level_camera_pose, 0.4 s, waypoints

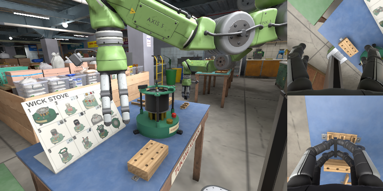R 338 344 1127, 0 100 0, -44 0 -90, 2, tips 19 -8 146, 18 10 146, -18 9 146, -18 -9 145. L -75 128 344, 0 100 0, -20 0 98, 126, tips 18 83 141, 18 -82 142, -18 -82 142, -18 83 142. Base. Camera 1186, -1 28 96, 100 4 0
R584586532500600500456500410002t500500500i500500500m500500500r500500500 L481532336500600500480500598126t500500500i500500500m500500500r500500500 B500500500

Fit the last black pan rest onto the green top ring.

R570571514500600500513500401000t500516491i500476488m500477488r500521488 L481532336500600499480501598126i500499500 B499500500
